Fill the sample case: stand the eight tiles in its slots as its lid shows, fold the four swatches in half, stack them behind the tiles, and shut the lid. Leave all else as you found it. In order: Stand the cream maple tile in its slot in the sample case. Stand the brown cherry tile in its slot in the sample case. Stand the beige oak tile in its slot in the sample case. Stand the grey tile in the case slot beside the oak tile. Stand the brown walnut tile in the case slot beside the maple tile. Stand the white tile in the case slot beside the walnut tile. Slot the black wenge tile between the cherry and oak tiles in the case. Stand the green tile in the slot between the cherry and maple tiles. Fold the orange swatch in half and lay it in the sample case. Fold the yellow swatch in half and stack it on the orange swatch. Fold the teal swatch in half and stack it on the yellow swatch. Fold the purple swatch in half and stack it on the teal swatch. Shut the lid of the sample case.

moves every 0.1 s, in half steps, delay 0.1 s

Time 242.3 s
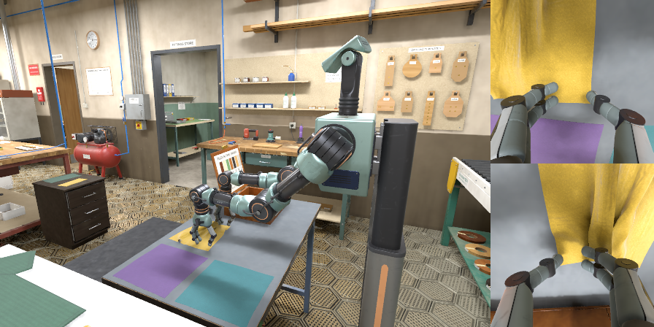C514 R474659571495600494409498542025t500478645i512521646m488521646e553590552 L455659523501600508591502458042t500530645i512471647m488471646e520594474

R502510501m500501500 L500510500
R503508499t500497501 L502508501
R503508499i500501500 L503508499
R503508497 L503510497
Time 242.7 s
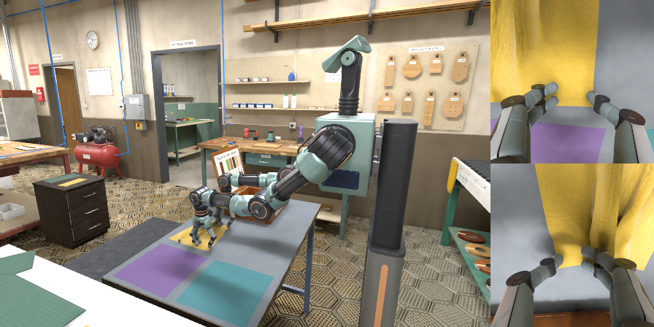C514 R474661571495600494409498542026t500478645i512521647m488521646e552590553 L454661523501600508591502458042t500530645i512471647m488471646e519593474

R503508499
R503508499 L503510499
Rt500498501
Rm500501501
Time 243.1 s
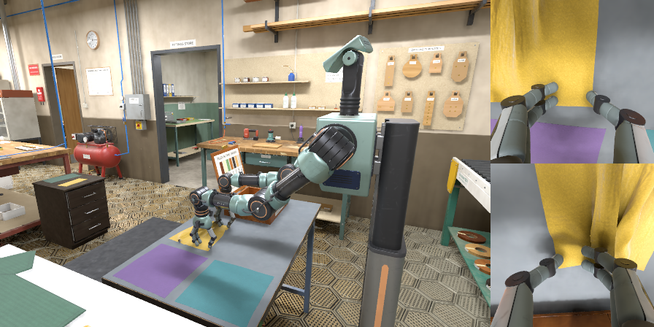C514 R474661571495600495409498542026t500478645i512522647m488521646e552589553 L454661523502600507591502458042t500530645i512471647m488471646e519592475

Lm500500501
hold
Rt500502501i500496500m500497501 Lt500497501i500504500m500503501
Rt500504501i500495500m500496501 Lt500489500i500512500m500511500
Ri500495500m500495500 Lt500488500i500512500m500512500
Rt500506500i500495500m500494500 Lt500487500i500512500m500502500
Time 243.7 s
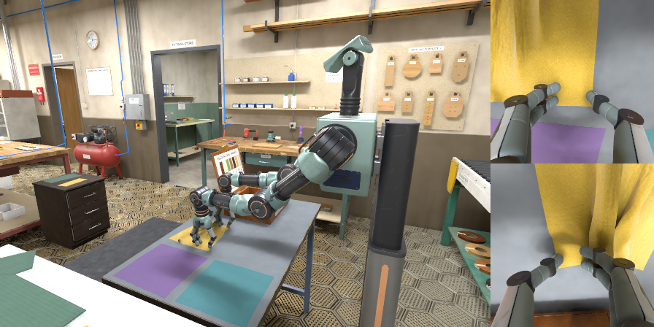C514 R474661571495600495409497542023t500478646i512518647m488520647e552589553 L454661523501600508591502458031t500525646i512479647m488473647e519592475

Rt500507499i500495500m500493499 Lt500489500i500506500m500499500
Rt500507499m500493499 Lt500494500i500505500
Rt500506498i500497499m500495498 Lt500498499i500501499m500503499
Rt500515494i500491496m500489496 Lt500490496i500507497m500511497
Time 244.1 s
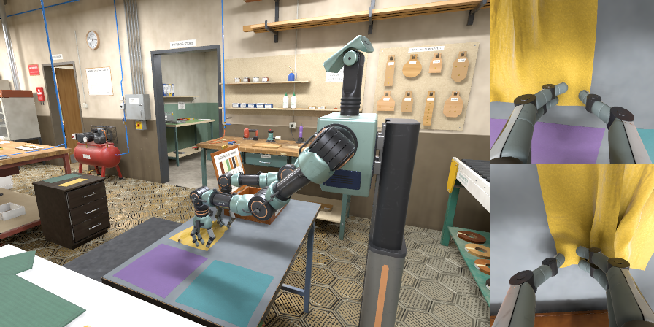C514 R474661571495600494409498542015t500481646i512513647m488514647e552589553 L455661523501600508591502458022t500518646i512486647m488471647e519593475

Rt500523490i500485494m500485494 Lt500482492i500513495m500519495
Rt500524489i500485493m500485494 Lt500475488i500517493m500522493
Rt500514494i500489496 Lt500484492m500519495
Rt500505499i500495499m500494499 Lt500490495i500509496m500514496
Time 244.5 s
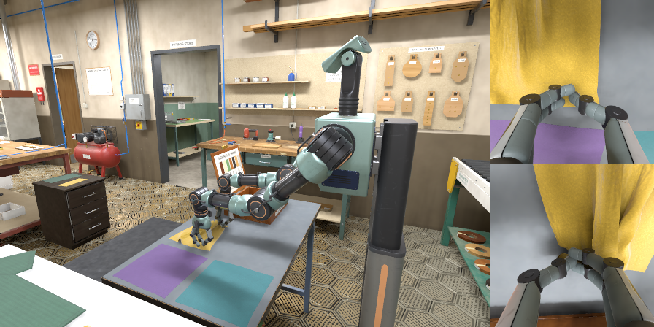C514 R473662571495600494409498542000t500498639i512502642m488504642e552589553 L453662524501600508591502458000t500500638i512496643m488488642e519593475

Rt500500501i500499501m500498501 Lt500493497i500510496m500508499
Rt500498502i500501501m500500501 Lt500494498i500509497m500504500
Rt500496502i500501501m500501501 Lt500496499i500508498m500502501
R502498501500500500500t500495503i500502502m500502502 L501498498500500500500t500513506i500491503m500495505
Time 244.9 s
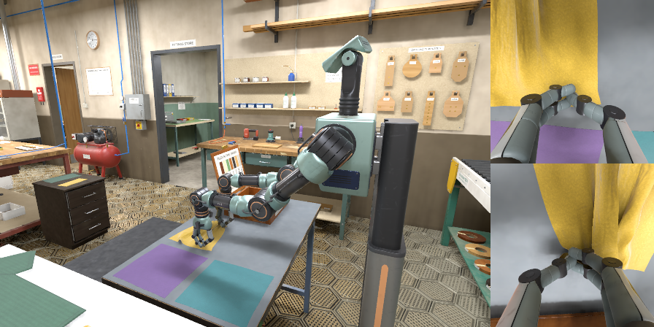C514 R473662571495600495409497542000t500497641i512503644m488504643e552590553 L454662523501600508591502458000t500501640i512497644m488492642e519593474

Ri500502501 Lt500513506i500491503m500494506
Rt500497502m500501501 L503500499m500493506
R503500499t500499501i500499500 Lt500507503m500491505
Ri500499500 Lt500506503m500490505
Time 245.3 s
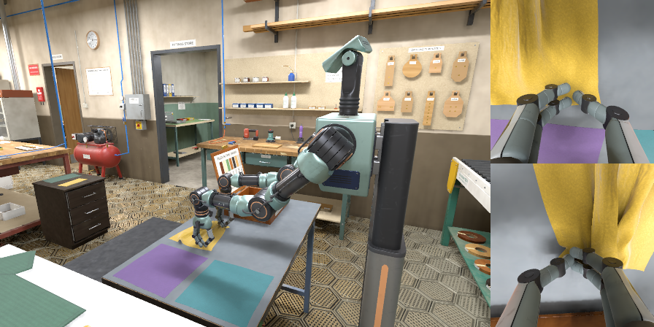C514 R473662571495600495409497542000t500494643i512504645m488504644e552589553 L454661523501600508591502458003t500510644i512488646m488492646e519593474

Rt500499501m500501501 Lt500504502i500501500m500493504
Rt500503499i500497499m500498500 Lt500498501i500505500m500501502
Rt500507497i500494497m500495498 Lt500497501m500503501
R503498499t500508496i500494497m500495498 Lt500496501i500505500m500504501
Rt500507497i500494497m500495498 L504506499t500495500i500505500m500505500
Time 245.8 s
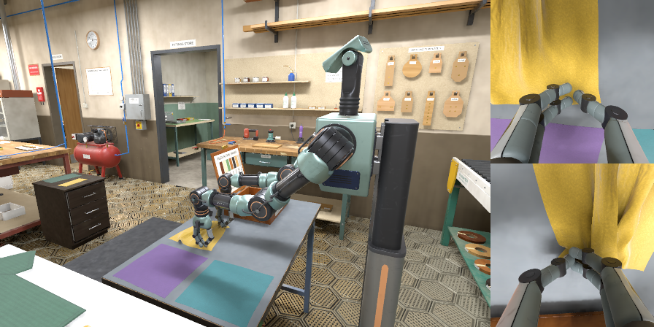C514 R474662571495600495409497542000t500496642i512503645m488504644e552589553 L454661523501600508591502458000t500510646i512492647m488494647e519593474

Rm500495498 Lt500494500i500505500m500506500
Lt500494499i500505500m500501499
Lt500498499i500501499m500502499
Lt500493497i500505498m500506498
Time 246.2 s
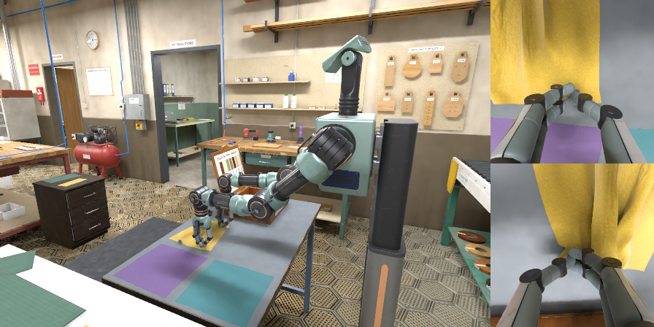C514 R473662571495600495409497542000t500496643i512503645m488503644e552590553 L454661523501600508591503458000t500505646i512496647m488495647e519593475

Rm500495498 Lt500489494i500509496m500511496
Lt500486493i500511495m500513495
L507506498m500512495
R503496499 L508504496
R503494499 Lt500489494
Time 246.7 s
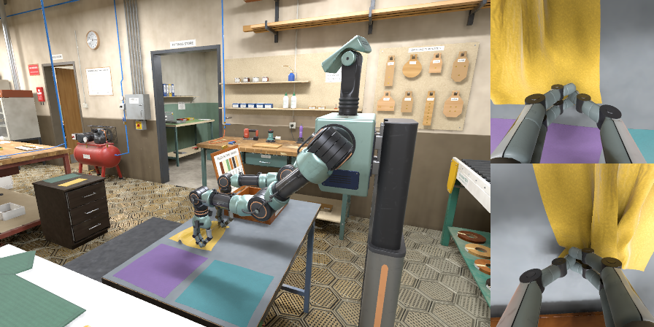C514 R473662571495600495409497542000t500496643i512503645m488503644e552590553 L453661524500600508591503458000t500502645i512497646m488497646e519593475

Ri500494498 L508502496
R503494499 L507500498
L505498497
R503494499t500507497i500494497
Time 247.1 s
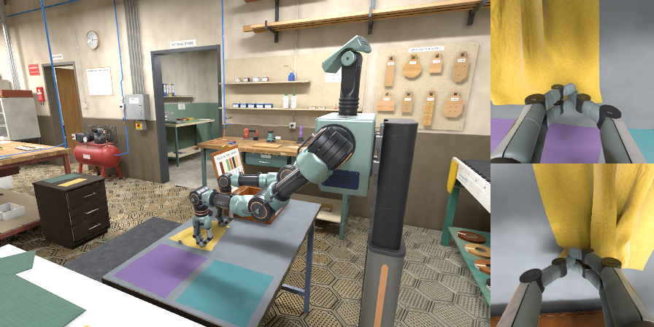C514 R473661571495600495409497542000t500496643i512503645m488503644e553590553 L454661523501600508591502458000t500503645i512497646m488498646e519593474

hold
L503496499
Ri500493497m500494498
hold
Rt500501500i500498500m500499500
Rt500498502i500501501m500501501
Rt500498501
